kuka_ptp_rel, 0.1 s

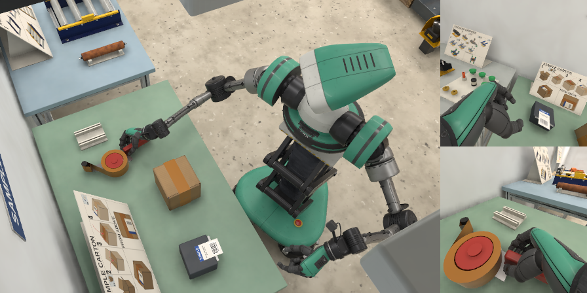R joints 25 48 -7 86 8 -74 109, 575 -561 31, 54 -3 -84, -6 -100 0, 28, tips 16 23 125, 23 66 126, 4 65 126, -12 63 121, -27 66 109. L joints 44 56 -9 110 74 -66 60, 570 235 292, 20 -74 -64, -97 -25 -1, 23, tips 15 -21 124, 15 -73 125, 7 -43 74, -9 -41 66, -21 -39 60. Torso joints 223. Base. Camera 1021 292 1577, -41 -32 -86, -67 74 5

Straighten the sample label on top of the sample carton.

R: GRIP(47.4)
R: SET_index({index_x -0.1, index_y 1.9, index_z -0.1})
R: SET_middle({middle_x 0.0, middle_y 2.9, middle_z 0.0})
R: SET_ring({ring_x 0.0, ring_y 3.1, ring_z 0.5})
R: SET_little({little_x 0.0, little_y 2.8, little_z -0.3})
